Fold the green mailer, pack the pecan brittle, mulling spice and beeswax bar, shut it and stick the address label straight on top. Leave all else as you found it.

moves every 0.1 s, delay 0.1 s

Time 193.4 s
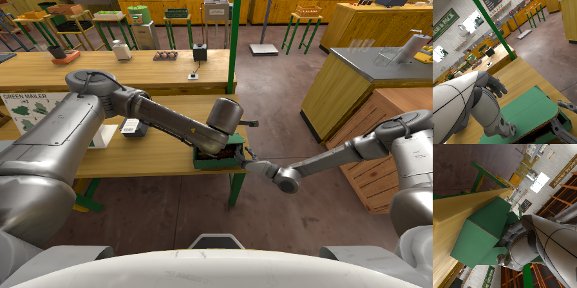C552 R532639348474504597403500474020t516533634i525569635m507569635r488569631e624567307 L506608352499599510510510401069t512492634i525406636m506407635r488406631e421554334 E500552

R519496484
R518496489
R510497495e508497492
hold
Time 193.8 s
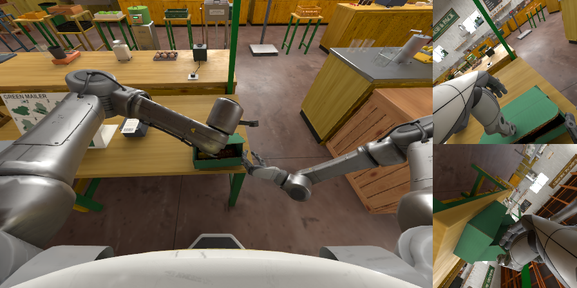C552 R539637343474504597403500474020t516533634i525569635m507569635r488569631e629565302 L506608352499599510510510401069t512492634i525406636m506407635r488406631e421554334 E500552

Lt500502499
hold
R499499499
Lt500501500
R499499499
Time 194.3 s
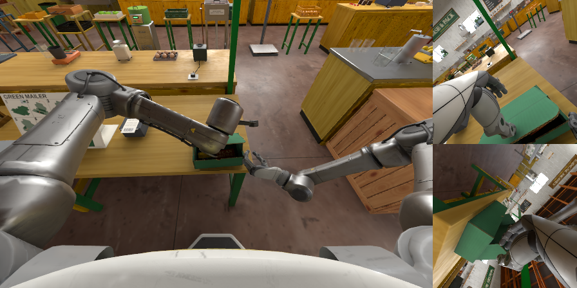C552 R540637343474503597403500474020t516533634i525569635m507569635r488569631e629565302 L506608352499599510510510401070t512492634i525406636m506407635r488406631e421554334 E500552

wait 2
R513492504498501500500t499496500i500503500m500503500r500503500
R527484509495502499500t499493500i500506500m500506500r500507500e516474486
R531477517490504499500t498490499i500509500m500509500r500509500e521464480 Lt500500501
R525475524486505499500t498490499i500510500m500510500r500510500 L499500497t500500501
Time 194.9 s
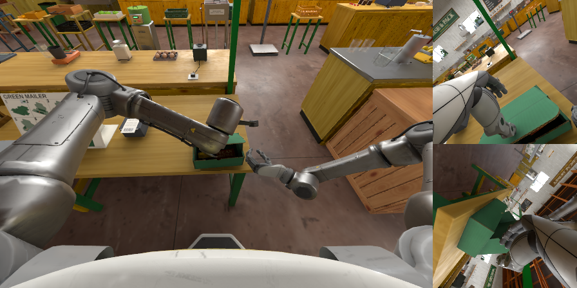C552 R545635344475507597403499475026t515529635i525572635m507572635r488573631e633560299 L506608352499599510510510401070t512493634i525406636m506407635r488406631e421554333 E500552

R516477528483506498500t498490500i500511500m500511500r500510500 L499504494502500500500t500501500
R508480528482506498500t498490500i500511500m500511500r500511500 L499510490503500500500t500501499
R502483527482506498500t498489500i500511500m500511500r500511500 L499513487504500500500
R499484525483507499500r500508500 L500513487505500501500
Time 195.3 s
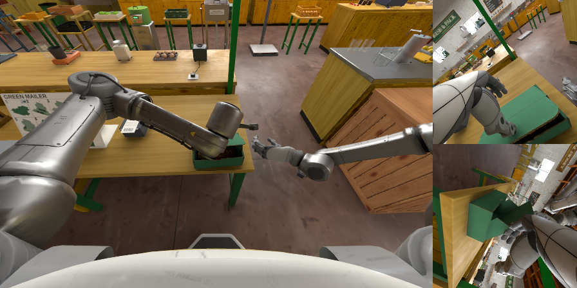C552 R554626357484532593401496485057t513515634i525588635m507588635r488588631e637541294 L506611350499599513510513401069t512491634i525406636m506407635r488406631e422557334 E500552

R495485523483507499500t499495500 L501514487505501501500
R491487522483506499500e489478512 L500514488504500500500
R487489521482506499500e484480517 L500515488504500500500t500502500
R483491520482506498500e482482519 L500515489504500500500
